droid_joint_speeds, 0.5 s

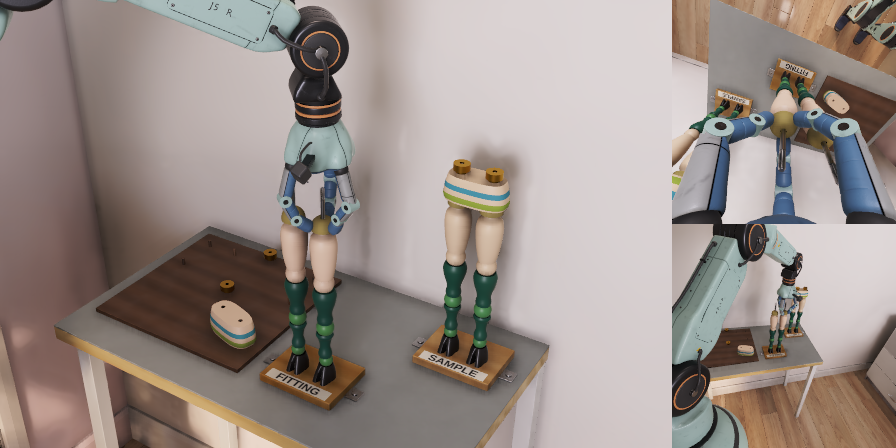R joints 37 35 75 4 63 -126, 470 -353 1026, 1 -2 -100, 4 100 -2, 26, tips 0 -21 145, 18 10 145, -18 10 145. Torso joints 291. Camera -302 -1070 1620, 65 58 -50, 66 -75 -1

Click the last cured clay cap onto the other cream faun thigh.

[0.00, -0.03, -0.02, 0.00, 0.05, 0.00, 0.93, 0.000, 0.000, 0.000, 0.000, 0.000, 0.000, 0.000, 0.000, 0.000, 0.001]
